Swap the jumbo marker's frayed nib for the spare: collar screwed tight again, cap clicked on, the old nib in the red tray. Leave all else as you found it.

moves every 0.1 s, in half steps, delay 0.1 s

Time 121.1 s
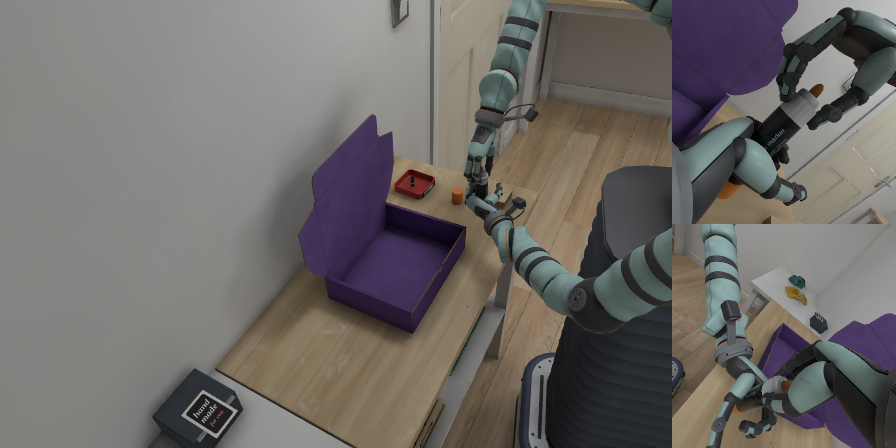C542 R562691487506600495431501428020t517520604i517553605m503552605e606590538 L567706499538496592592495462035t509497605i518449599m504449596e589681384

Lt504504500i499480506m500482507
Rt497516496 Lt502500500i500491501m500491503
Lt501497500
Lt500496499i500497500m500496501
Lt500496499
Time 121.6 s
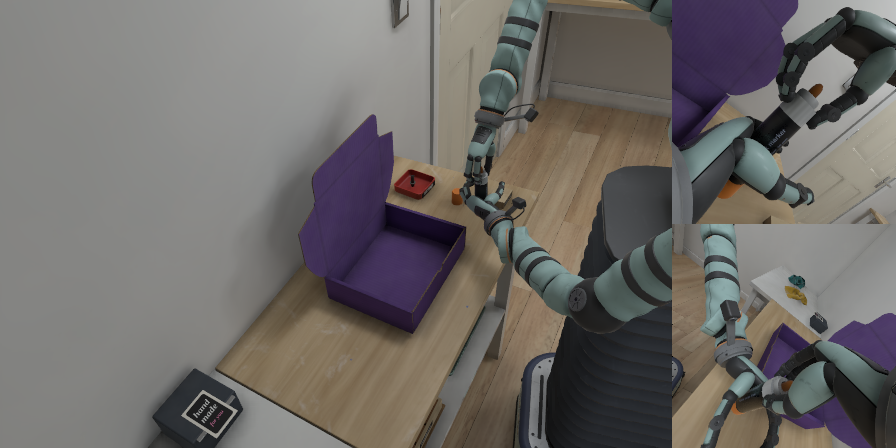C542 R562691487506600495431501428021t514519605i517553605m503553605e606590538 L567706499538496592592495462057t513498605i518428605m503428605e589681384

R502498499 Lt500497500
R507498514 Li500499500
R517496535
R525496553
R531496566t498516496m501493497
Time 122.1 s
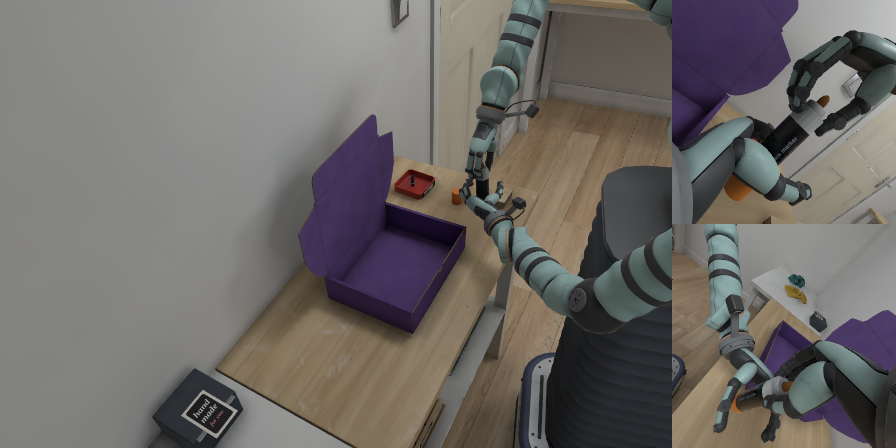C542 R564691493506600495431501428021t514519605i517553605m503553605e609590541 L567706499538495592592495462055t513495604i518427605m503427605e589681384

R530498574501498502500
R526498579
R501496579504498502500
R474494574504496502500
R443498544505494504500t501519495i500491497m501491496
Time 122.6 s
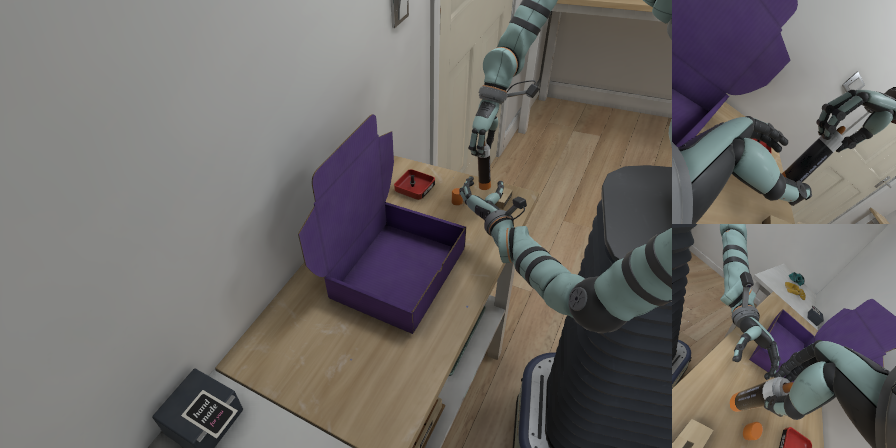C542 R568691515504600496432500427022t511519604i517553605m503554605e623591550 L568706499538496592592495462055t513495605i518427605m503427605e589681384

R420504507505494504500t502521494i500489496m501490496
R414512477505496504500t502523493i499488496
R417520458503498505500
R423526449
R428530445502502503500
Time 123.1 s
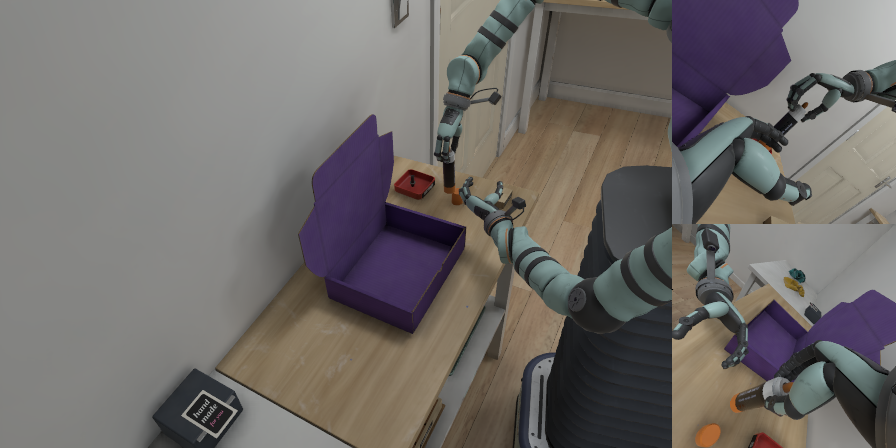C542 R546695513502600499435501424021t511519604i517552605m504554605e611598544 L567706499538496592592495462055t513495605i518427605m503427605e589681384

R435536445503506505500
R442540448502506503500
R462542463501504502500
R486538480
R499522491t503521494i500490497
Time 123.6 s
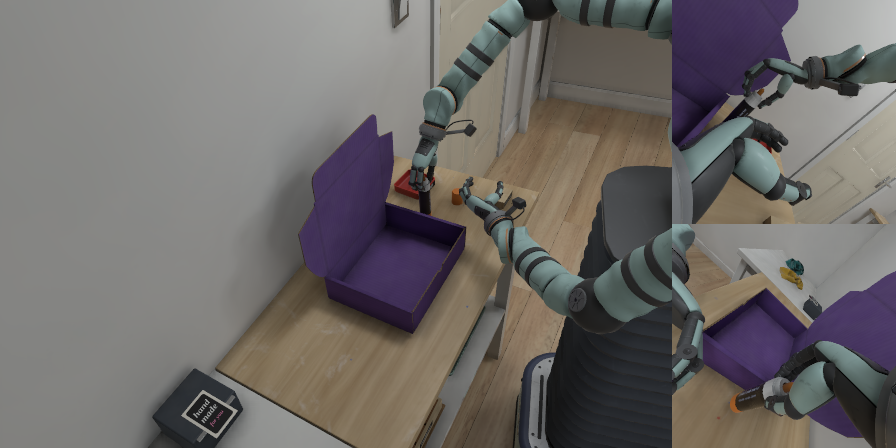C542 R531707503501600501433501426021t511519604i517553605m504554605e597611531 L567706499538495592592495462055t513495605i518427605m503427605e589681384

Rt502516496i500493498m500492497
hold
hold
hold
hold
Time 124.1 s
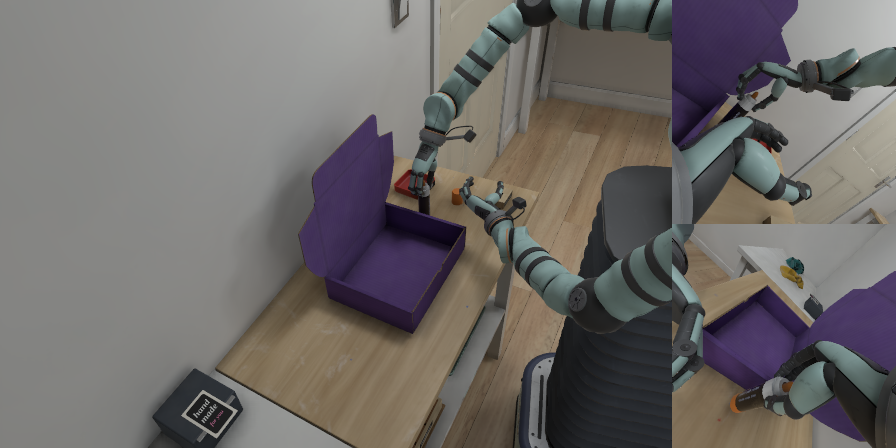C542 R531709502500600501433501426021t512519604i517553605m504554605e596614531 L567706499538496592592495462055t513495605i518427605m503427605e589681384

R502506499505500504500
R503514498508500504500
R502514496507500503500
R502512496
R502506499
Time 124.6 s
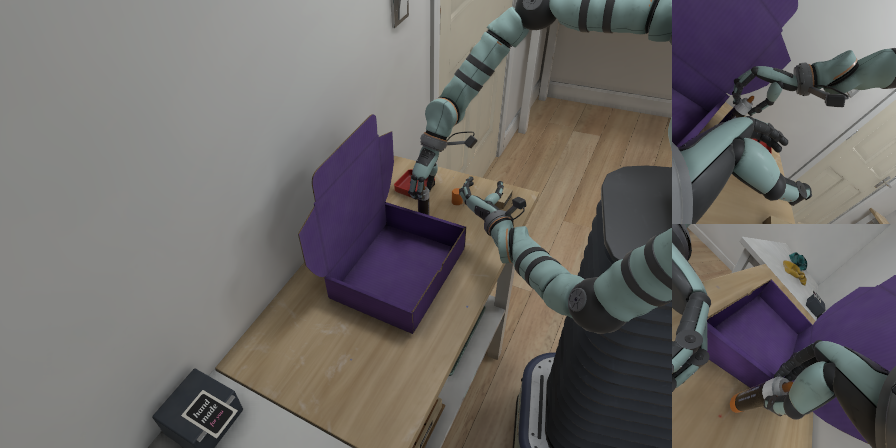C542 R531712502498600505433502426021t512519604i517553605m504554605e595615530 L567706499538496592592495462055t513495605i518427605m503427605e589681384

R502500499
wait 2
Rt501512497i500494498m500494497
Rt500504499i500498499m500498499
Rt500499500i500501500m500501500
Rt500499500i500502500
Rt500499500i500502500m500502500
Rt500498500i500503500m500503500
Rt500495500i500507500m500507500
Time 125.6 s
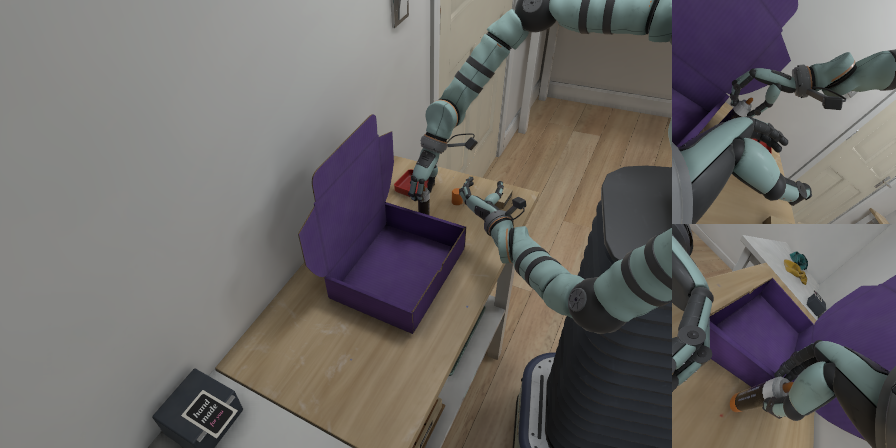C542 R531713502498600505433502426026t512517604i518555605m504556605e595616530 L567706499538496592592495462055t513495605i518427605m503427605e589681384

Rt500492500i500511500m500511500
Rt501494500
R501492497t501498500m500505500
R502472496t501501500i500502500
R505448497
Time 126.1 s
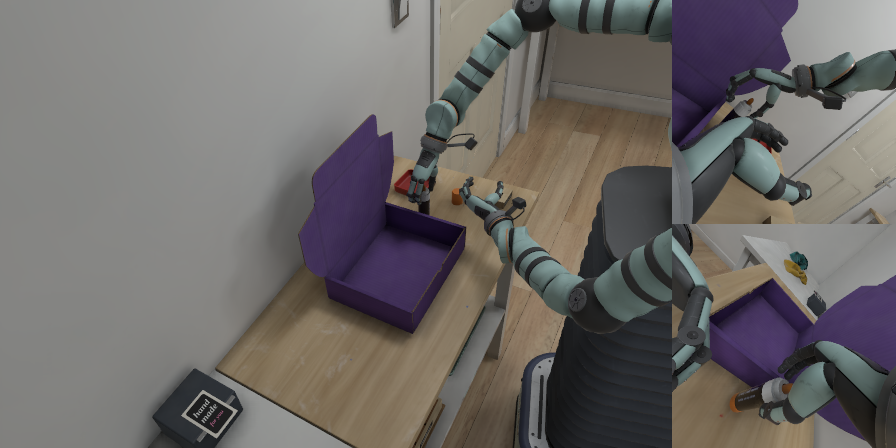C542 R531713502498600505433502426044t513510604i518566605m504567605e595616530 L567706499538496592592495462055t513495605i518427605m503427605e589681384

R506434498t500501500
R513428505
R533432526499502498500
R556448549
R568482560497502499500
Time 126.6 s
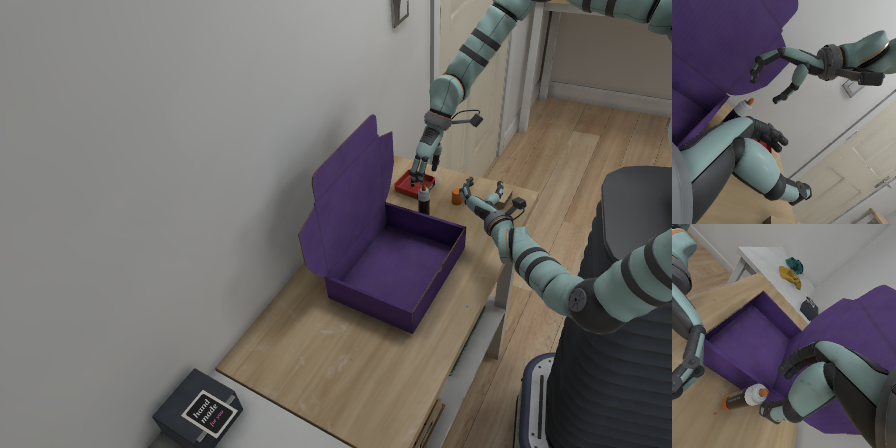C542 R535696505498600505432502427043t513511604i518567605m504567605e599600534 L567706499538495592592495462055t513495605i518427605m503427605e589681384

R568520560496500498500
R559556549496498498500
R548578537496498498500
R537588528
R529586521499500498500
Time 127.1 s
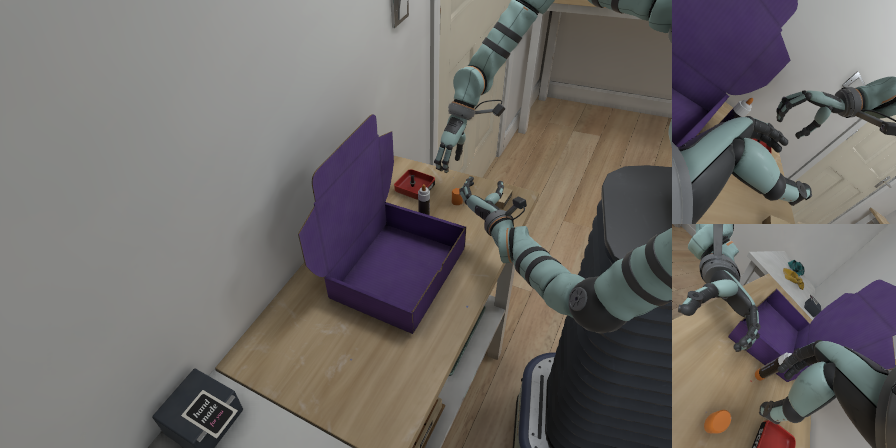C542 R551705519499600502432500426043t513511604i518567605m504567605e613606547 L567706499538496592592495462055t513495605i518427605m503427605e589681384

R523568516
R517546510500500500500
R509522503
hold
hold
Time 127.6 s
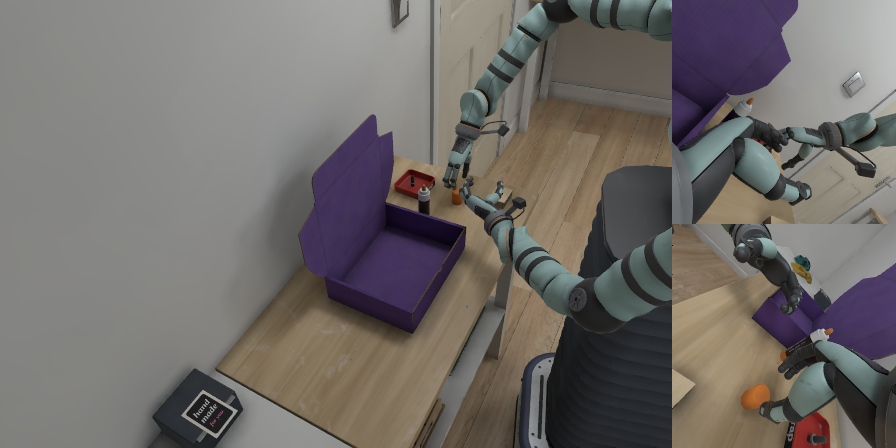C542 R556722524500600500432500426043t513511604i518567605m504567605e616621548 L567706499538496592592495462055t513495605i518427605m503427605e589681384

hold
hold
R500514500
R498532501
R500542500
R502542499
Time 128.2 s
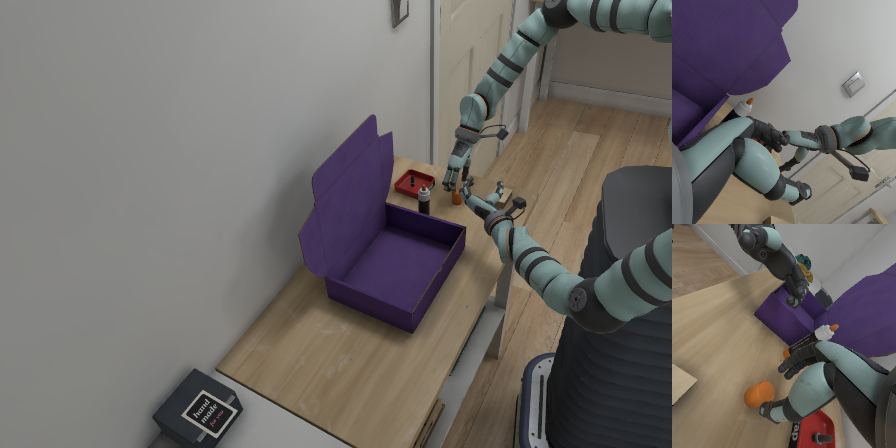C542 R556727524500600500432500426043t513511604i518567605m504567605e615628547 L567706499538496592592495462055t513495605i518427605m503427605e589681384

R502536499
R502526499
R502512496
hold
hold
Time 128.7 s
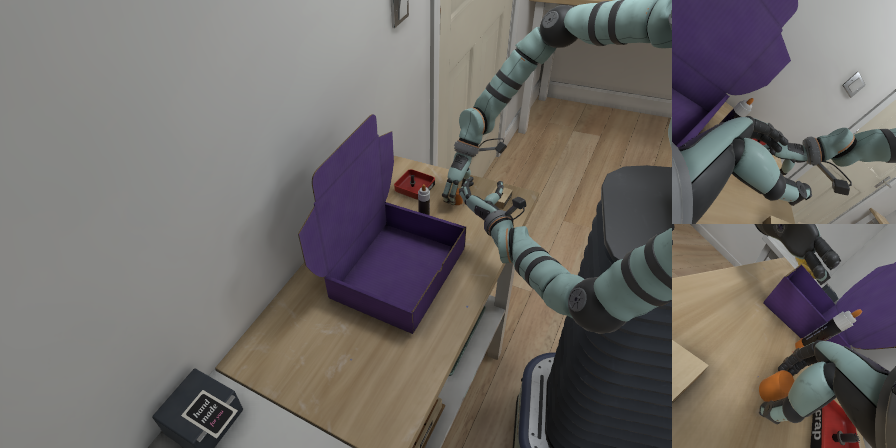C542 R556735524500600501432500426043t513511604i518567605m504567605e615634545 L567706499538496592592495462055t513495605i518427605m503427605e589681384

hold
hold
hold
R499494498
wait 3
Rt500505500i500495500m500495500
R503498498
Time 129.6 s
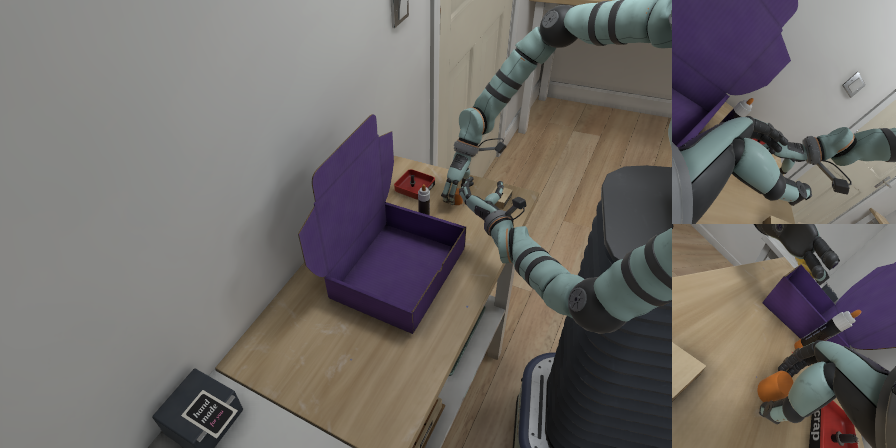C542 R556735524500600501432500426041t513512604i518566605m504566605e615634545 L567706499538496592592495462055t513495605i518427605m503427605e589681384

Rt500505500i500495500m500495500
Rt500504500i500495500m500495500
Rt500504500i500496500m500495500
Rt500504500i500496500m500495500
Rt500504500i500496500m500495500
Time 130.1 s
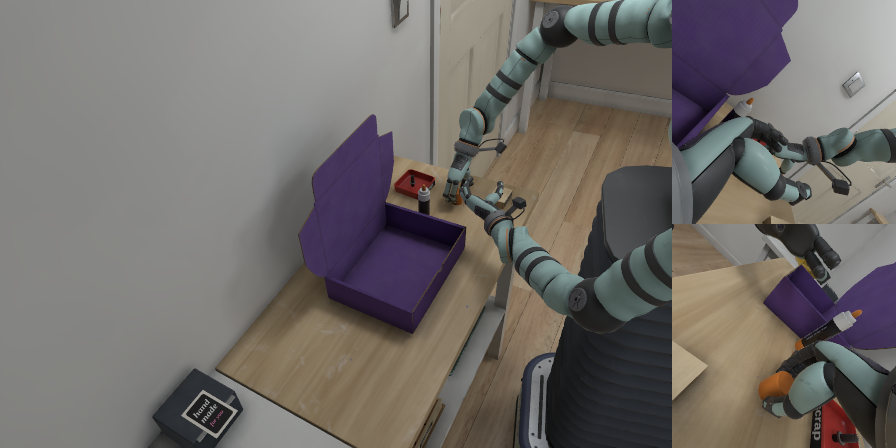C542 R556735524500600501432500426028t513518605i518559605m504558605e615634545 L567706499538496592592495462055t513495605i518427605m503427605e589681384

Rt499500500i500501500m500495500
Rt500503499i500499499m500499499
Rt501511497i500494498m500498498
Rt501516496i500491498m500497498
Rt501513497m500496499
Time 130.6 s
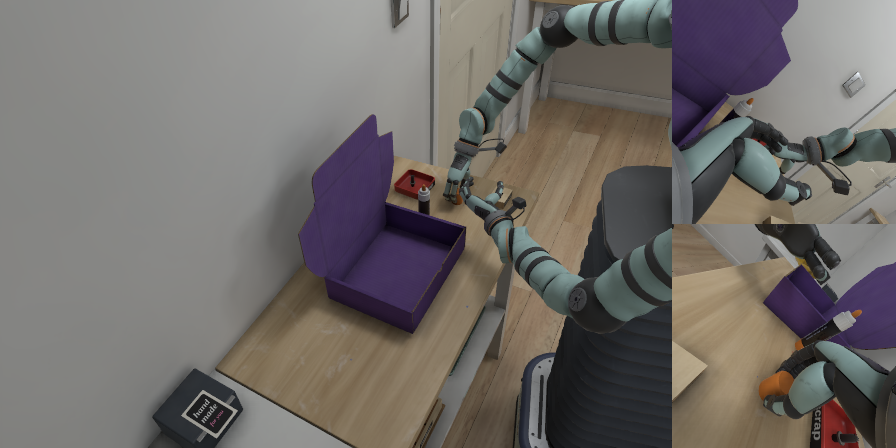C542 R556735524500600501432500426024t513520604i518557605m503556605e615634545 L567706499538496592592495462055t513495605i518427605m503427605e589681384

R502484496
R502462496t501512497i499492498m500495498
R499440496t501513497
R493424493t501515496i499490497m500494498
R488414489t501517495i499489497
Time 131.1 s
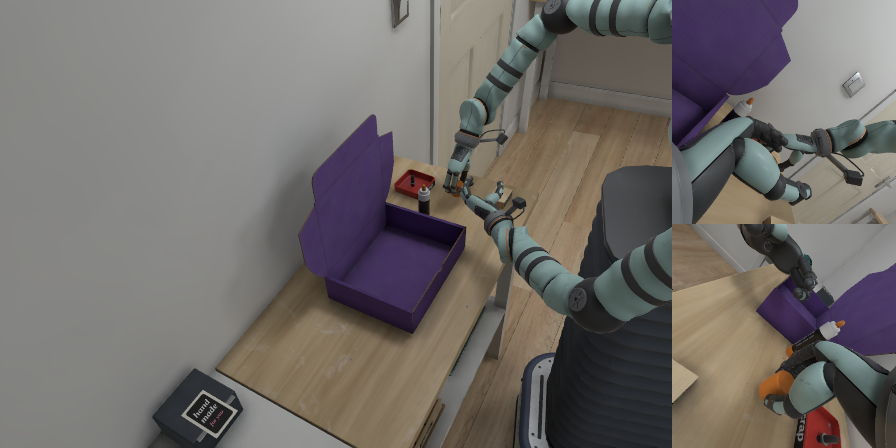C542 R556726524500600501432500426023t513521604i518557605m503556605e615627547 L567706499538496592592495462055t513495605i518427605m503427605e589681384

R480408485t502518495
R474404479m501494498
R470406474
R463414467
R452426455
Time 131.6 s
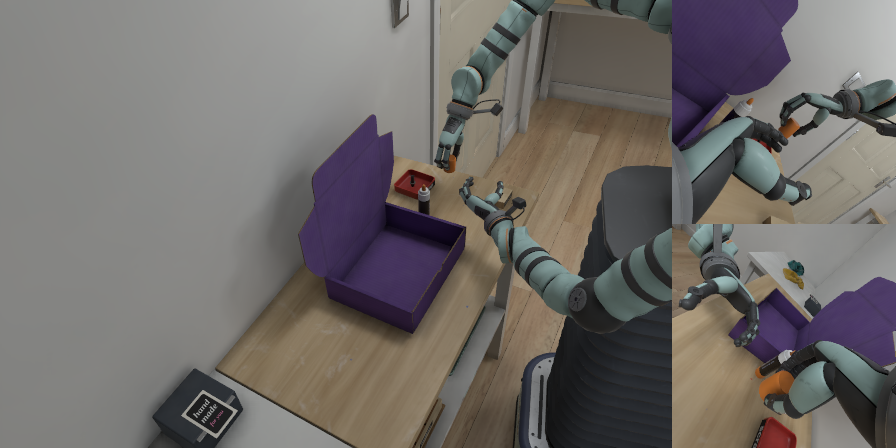C542 R548701519499600501432500426022t513521604i518557605m503556605e612606546 L567706499538496592592495462055t513495605i518427605m503427605e589681384

R442452445
R438486438
R444508444
R460516460
R478514476
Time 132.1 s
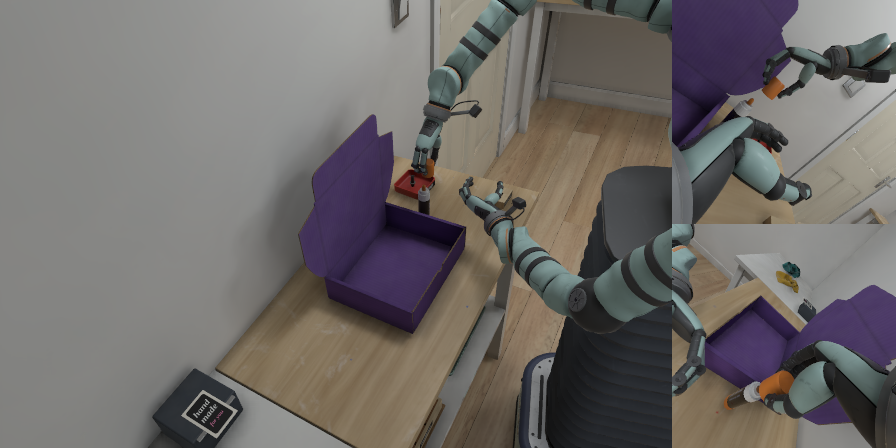C542 R533695505500600501432501426022t513521604i518557605m503556605e600600534 L567706499538495592592495462055t513495605i518427605m503427605e589681385

R495504489
hold
hold
R502498499
R502502499503500501500
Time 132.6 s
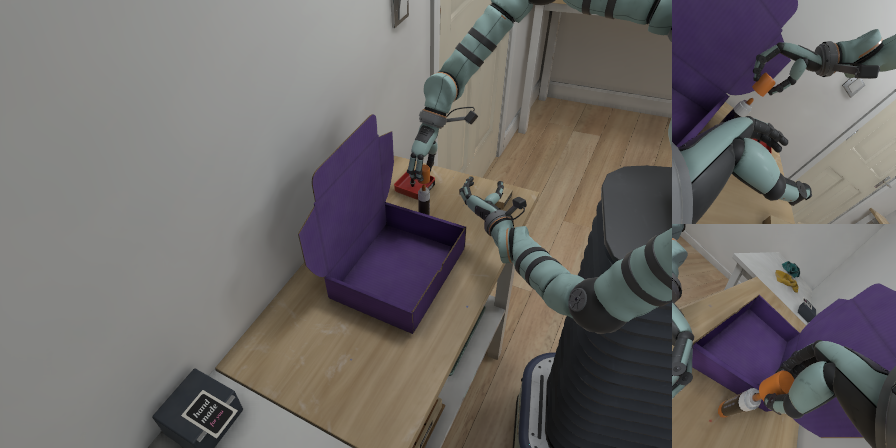C542 R531697503500600501432500426022t513521604i518557605m503556605e597603532 L567706499538496592592495462055t513495605i518427605m503427605e589681384

R503510498508500502500
R504516495516500501500
R503520491520500501500
R503520491523500501500
R502516489523500501500
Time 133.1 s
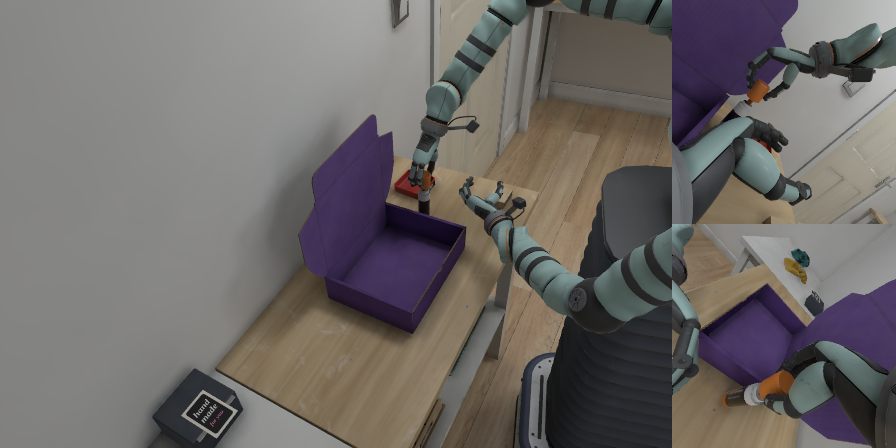C542 R531701502499599513432509427022t513521604i518557605m503556605e594602527 L567706499538496592592495462055t513495605i518427605m503427605e589681384

R502512492517500500500
R502506496
R502502499
R501500502
R502498503
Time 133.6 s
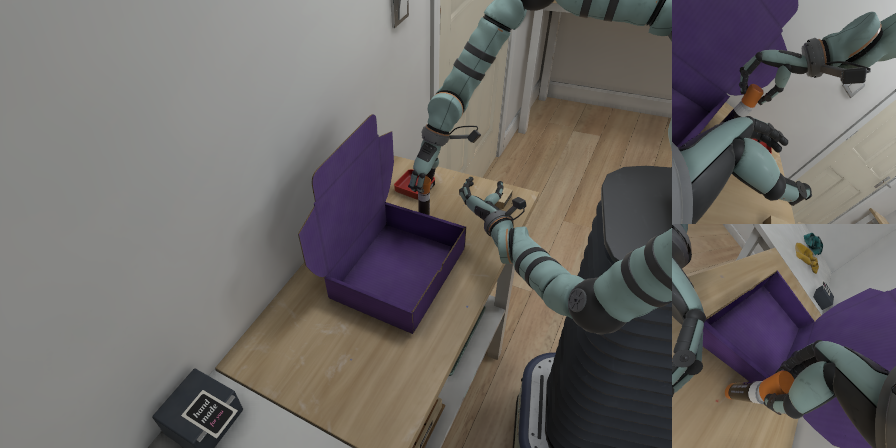C542 R531704502499597523432516428022t513521604i518557605m503556605e590600520 L567706499538495592592495462055t513495605i518427605m503427605e589681384

R503498505
R501498504496500501500t501517495i499488497
R501498504486500500500
R502500506477500499500
R503500508477500499500
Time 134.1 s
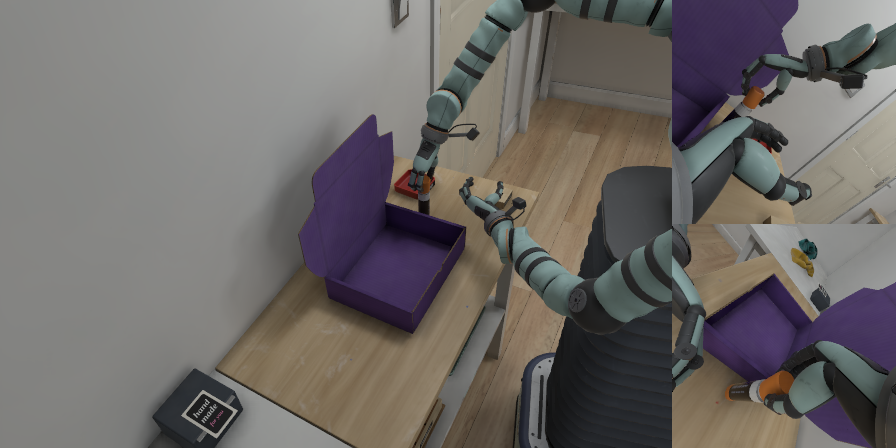C542 R531705503499599515432511427022t513521604i517557605m503556605e592603524 L567706498538495592592495462055t513495605i518427605m503427605e589681384

R502500506478500500500
R501500502478500500500
R501500502483500500500
R502500499
hold
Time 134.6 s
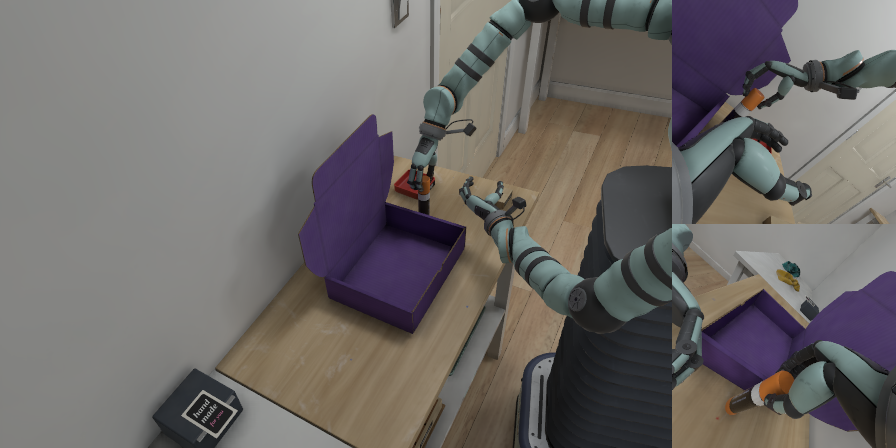C542 R531706504500600497432498426022t513521604i517557605m503556605e598613533 L567706499538496592592495462055t513495605i518427605m503427605e589681384

hold
R502498499
R502498499
hold
hold
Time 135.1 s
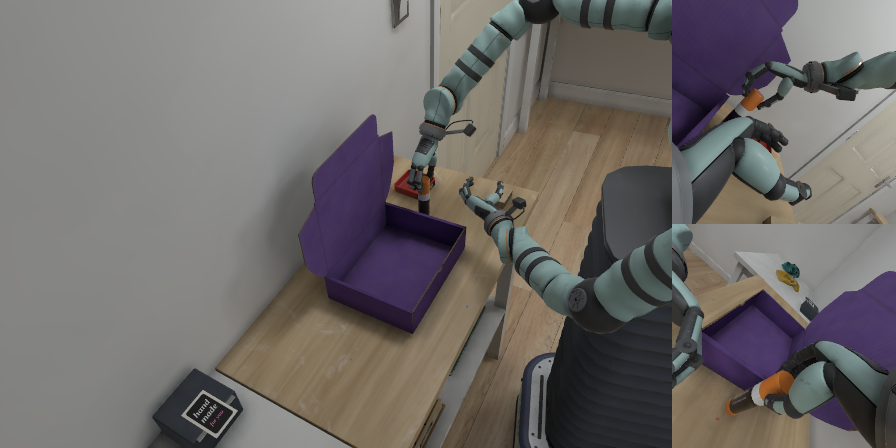C542 R531706504500600497432497426022t513521604i517557605m503556605e598613533 L567706499538496592592495462055t513495605i518427605m503427605e589681384

hold
R503498498
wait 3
Rt502529488i500480492m500490496
R502500496t505543476i499470485m501484493
R502504496t506545473i499468483m501483493
R502506499t508545472i497468483m501481492
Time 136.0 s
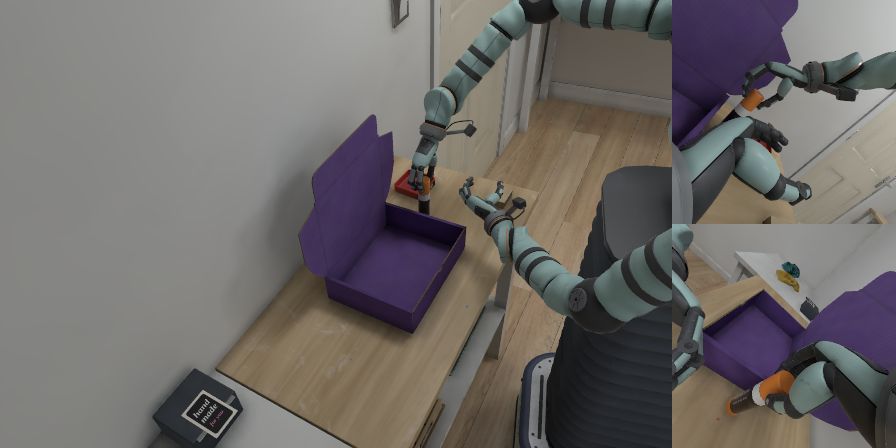C542 R532706504500600497432497426021t512522604i519556605m503556605e598613533 L567706499538496592592495462055t513495605i518427605m503427605e589681384

R503510501i497468482
R502514499m500480491
R502516499
R501518502
R501520502t509545471i497469484
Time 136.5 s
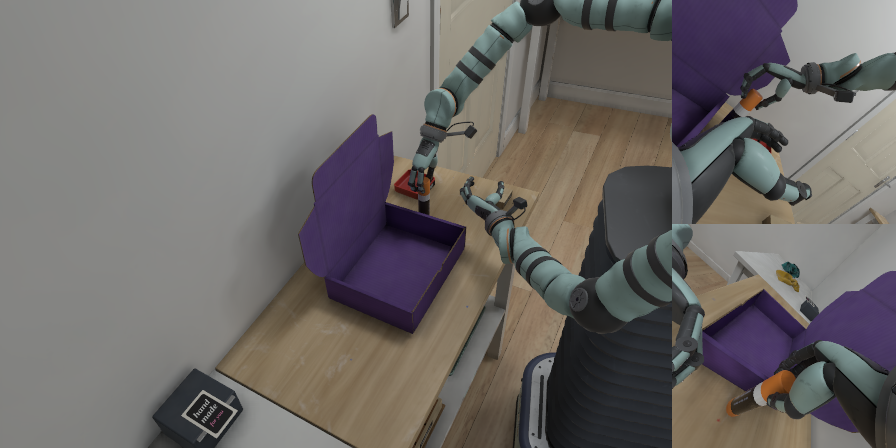C542 R532707503499600497432497426020t510523604i519555604m502555605e598615533 L568705498538496592592495462055t513495605i518427605m503427605e589681385

hold
hold
hold
R501514502t507537481i498475489m502486494
R501508502t502514496i499491497m501495498
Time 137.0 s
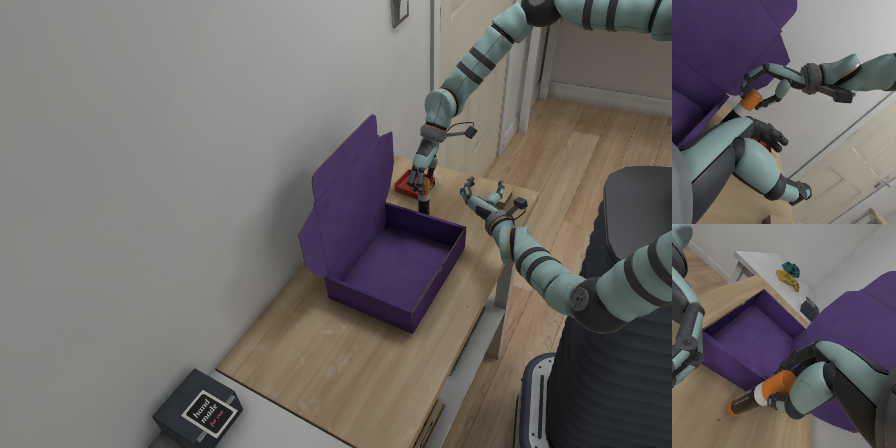C542 R532707503499600497432497426019t510523603i519555605m501555605e598615533 L568705498538495592592495462055t513495605i518427605m503427605e589681385

R500504500t500499500i501500500m500501500
R500502500i501501500m500501500
R503500501t500499500i500502500m500502500
R503496501t500499500i500502500m500502500
R503494498t501494500i500505500m500505500
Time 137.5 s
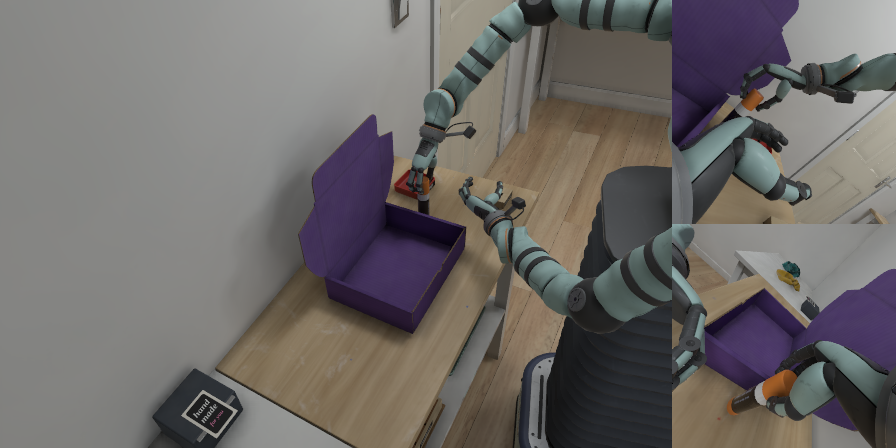C542 R531708504500600497432498426025t509520604i519558605m501558605e598614533 L567706499538496592592495462055t513495605i518427605m503427605e589681385

Rt502488500i499513500m501510500
Rt503488500i499513500m502511500
R501492497t502493500i499508500m502508500
R501476497i499501500
R502456499
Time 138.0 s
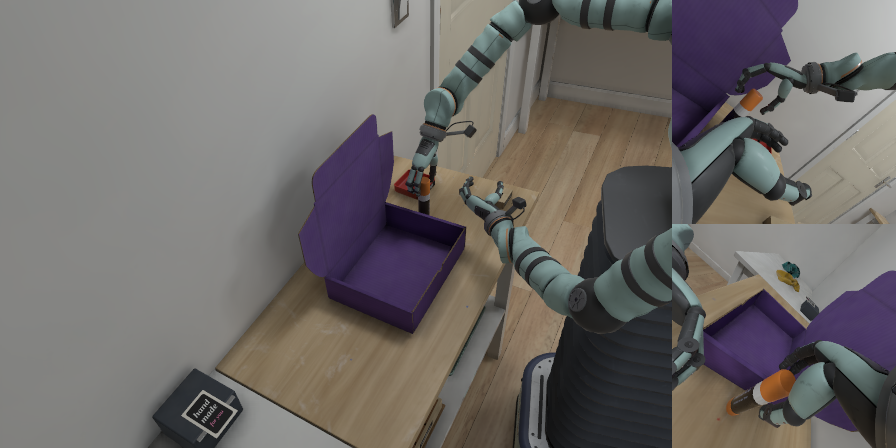C542 R532706504500600497432497426050t512508604i518571605m503570605e598614533 L567706499538496592592495462055t513495605i518427605m503427605e589681384

R507444503e511462512
R513438508
R527436525
R539438539t500500501
R537450535
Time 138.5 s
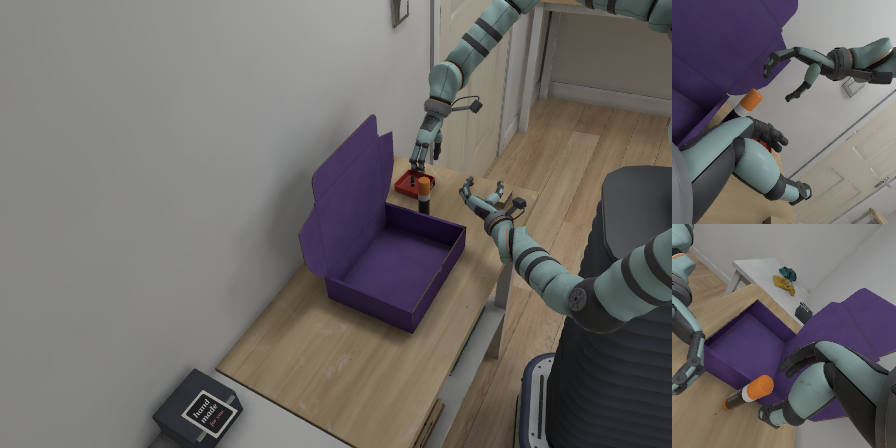C542 R536691508499600497432497426050t512508604i518570605m503570605e603601538 L567706499538495592592495462055t513495605i518427605m503427605e589681385

R526466523
R512482511
hold
hold
hold
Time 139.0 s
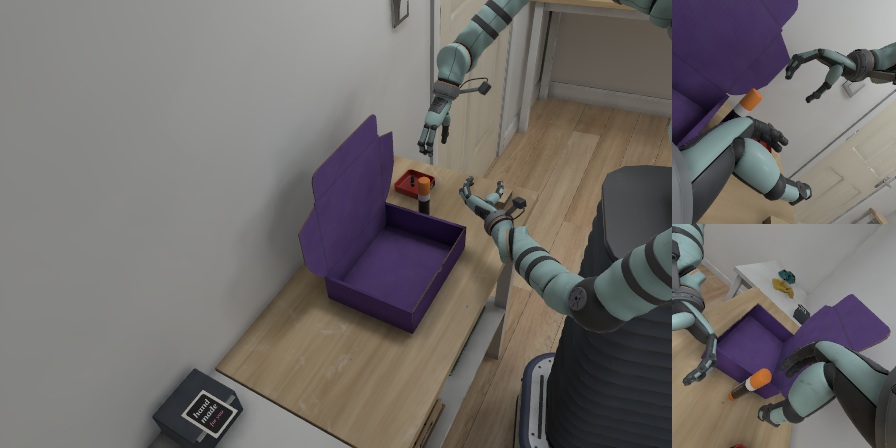C542 R540685513500600497432497426050t512508605i518570605m503570605e609595542 L567706499538496592592495462055t513495605i518427605m503427605e589681385

hold
R503496498
hold
hold
hold
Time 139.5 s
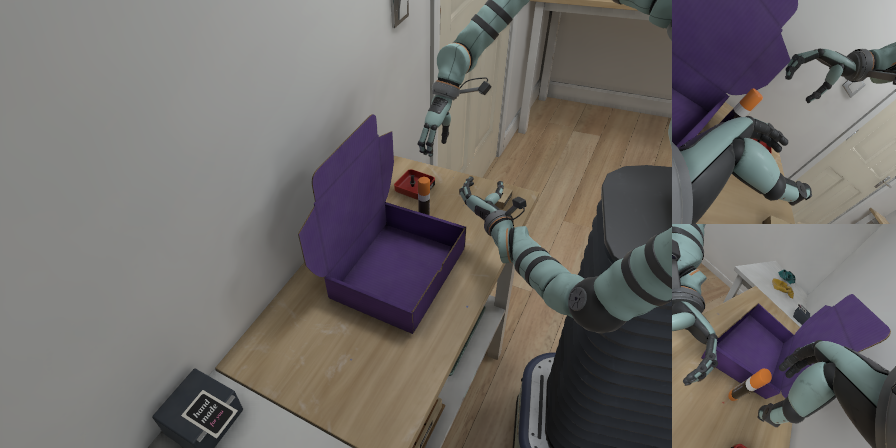C542 R540685513500600497432497426050t512508605i518570605m503570605e609595542 L567706499538496592592495462055t513495605i518427605m503427605e589681385

hold
hold
hold
hold
hold
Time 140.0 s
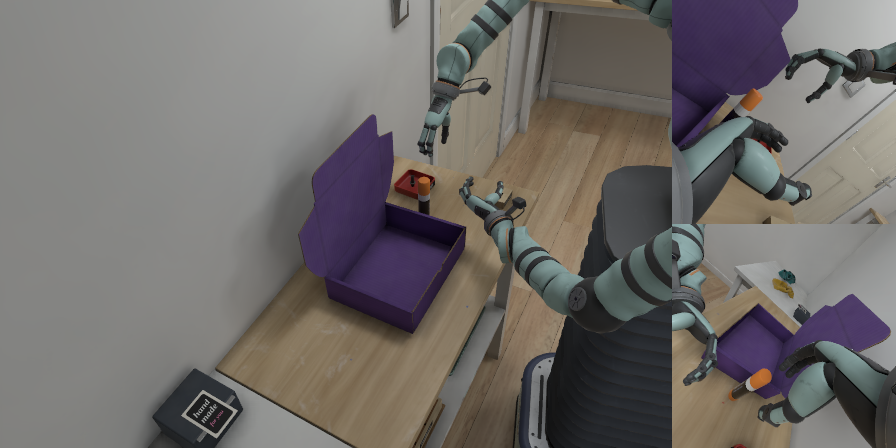C542 R540685513500600497432497426050t512508605i518570605m503570605e609595542 L567706499538496592592495462055t513495605i518427605m503427605e589681385

done
